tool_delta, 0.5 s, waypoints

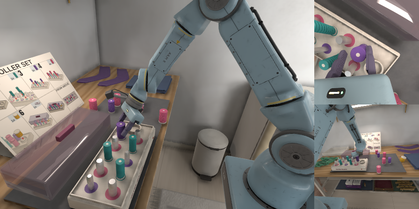R -110 410 552, -50 82 -27, -48 -1 88, 49. Base. Camera 523, 4 50 87, 100 -7 0

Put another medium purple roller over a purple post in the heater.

R516512474499499502500
